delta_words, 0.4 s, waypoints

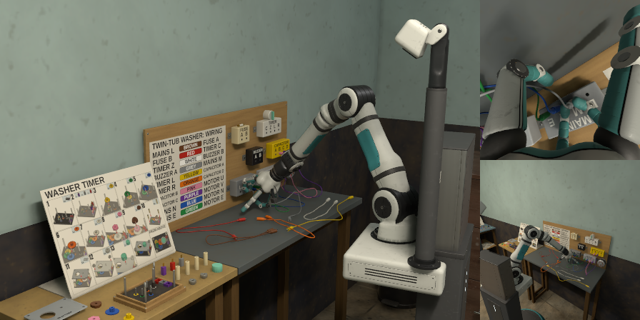R 49 678 2290, -59 70 41, -57 -72 40, 50, tips 0 -29 133, 113 -37 129, 12 32 133, -12 33 133, -113 -37 129. Base. Camera 721, 0 22 97, 100 0 0

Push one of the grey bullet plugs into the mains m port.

R right 16 up 22 near 19 tipnear 1 cw 1 tipright 1 close 6t500502499i498501502m505494500r494493499l501500501 B500500500
